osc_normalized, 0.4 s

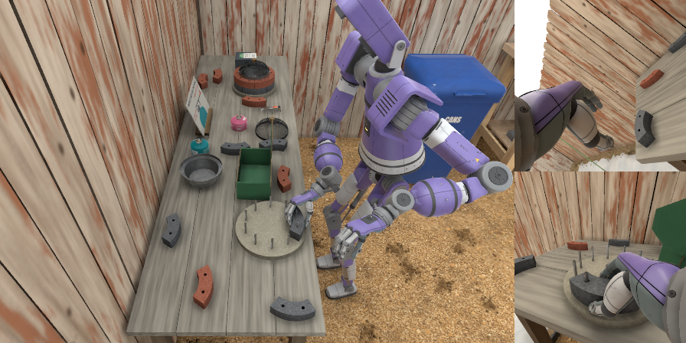R 363 228 45, 25 56 -79, 97 -15 20, 40, tips 15 18 124, 20 75 125, 3 72 125, -13 73 122. L 301 498 220, 45 42 -79, -84 -10 -53, 61, tips 15 -9 124, 21 -85 126, 4 -85 125, -12 -85 122. Base. Camera 674 1072 1109, -13 -73 -67, -99 17 1

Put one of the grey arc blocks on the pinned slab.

[0.003, 0.000, -0.017, 0.000, 0.000, 0.000, 0.43, -0.019, -0.263, 0.099, 0.001, 0.151, 0.037, -0.002, 0.086, 0.030, -0.001, 0.035, 0.005, 0.000, 0.000, 0.000, 0.000, 0.000, 0.000, -0.28, 0.000, 0.000, 0.000, 0.000, 0.000, 0.000, 0.000, 0.000, 0.000, 0.000, 0.000, 0.000, 0.000, 0.000, 0.000]
